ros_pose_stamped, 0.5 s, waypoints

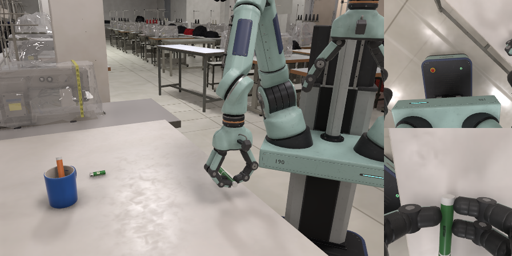R 482 -291 48, 5 3 -100, 62 -79 1, 11, tips 0 -18 158, 15 15 159, -15 15 160. L 450 -27 346, 0 0 -100, 0 -100 0, 152, tips 0 92 177, 15 -91 178, -15 -91 178. Camera 1282 -118 505, -88 -33 -33, -35 94 1
right_pose: {position: {x: 0.4818, y: -0.2906, z: 0.0477}, orientation: {x: -0.945, y: -0.325, z: -0.028, w: 0.006}}
right_gripper: {position: 0.0108}
right_thumb: {thumb_x: 0.0000, thumb_y: -0.0183, thumb_z: 0.1580}
right_index: {index_x: 0.0152, index_y: 0.0148, index_z: 0.1595}
right_middle: {middle_x: -0.0152, middle_y: 0.0151, middle_z: 0.1596}
left_pose: {position: {x: 0.4496, y: -0.0273, z: 0.3459}, orientation: {x: 1.000, y: 0.000, z: 0.000, w: 0.000}}
left_gripper: {position: 0.1523}
left_thumb: {thumb_x: 0.0000, thumb_y: 0.0920, thumb_z: 0.1766}
left_index: {index_x: 0.0152, index_y: -0.0906, index_z: 0.1780}
left_middle: {middle_x: -0.0152, middle_y: -0.0906, middle_z: 0.1780}

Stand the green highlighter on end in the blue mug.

right_pose: {position: {x: 0.5624, y: -0.4400, z: 0.1583}, orientation: {x: -0.895, y: -0.324, z: -0.301, w: 0.052}}
right_gripper: {position: 0.0000}
right_thumb: {thumb_x: 0.0000, thumb_y: -0.0136, thumb_z: 0.1556}
right_index: {index_x: 0.0152, index_y: 0.0108, index_z: 0.1576}
right_middle: {middle_x: -0.0152, middle_y: 0.0109, middle_z: 0.1576}
left_pose: {position: {x: 0.4496, y: -0.0279, z: 0.3459}, orientation: {x: 1.000, y: 0.000, z: 0.000, w: 0.000}}
